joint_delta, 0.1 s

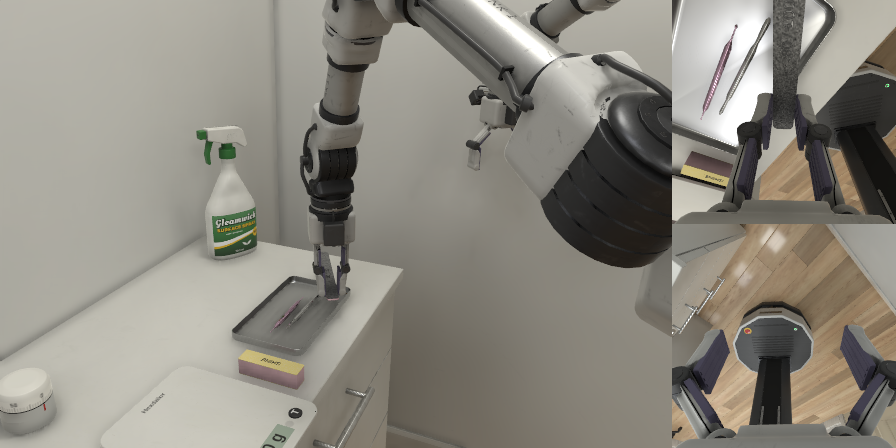R joints 125 -17 68 11 -56 7, 660 -97 199, 0 0 -100, 0 -100 0, 96. L joints 121 7 98 -7 -24 -15, 563 289 61, 0 -1 -100, -27 -96 1, 19. Torso joints 676. Camera -212 604 511, 85 -36 -38, -38 -93 1

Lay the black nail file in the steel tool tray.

R500500500499500501500 L518582544347521402496
